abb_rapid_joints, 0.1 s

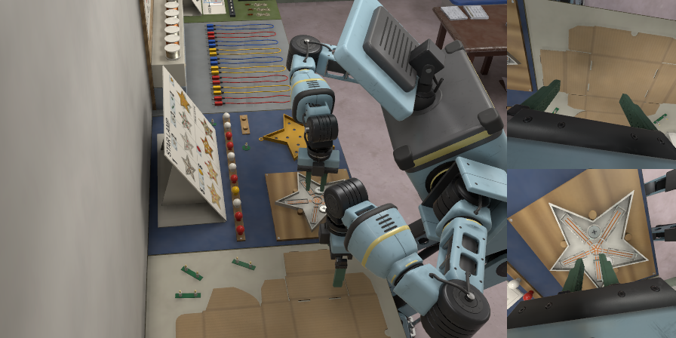R joints 129 19 -96 120 93 -83 17, 371 -24 71, 0 0 -100, -100 10 0, 29. L joints 142 76 -93 135 -75 98 -120, 360 318 155, 0 0 -100, 0 100 0, 110. Torso joints 325. Base. Camera 569 1186 1222, -1 -74 -67, -100 0 1
T_ROB_R: MoveAbsJ [129.2,18.6,-96.0,120.4,93.4,-83.2,16.8], vmax, fine, tool0;
T_ROB_R: g_MoveTo 29.0;
T_ROB_L: MoveAbsJ [141.8,75.5,-92.6,134.8,-75.2,97.9,-119.8], vmax, fine, tool0;
T_ROB_L: g_MoveTo 110.0;
Set_torso [324.6];
Set_base [0.0,0.0,0.0];

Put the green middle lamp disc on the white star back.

T_ROB_R: MoveAbsJ [129.0,26.5,-96.8,119.5,93.1,-83.6,9.6], vmax, fine, tool0;
T_ROB_R: g_MoveTo 21.8;
T_ROB_L: MoveAbsJ [141.6,75.5,-92.8,134.8,-75.4,97.7,-119.8], vmax, fine, tool0;
Set_torso [326.0];
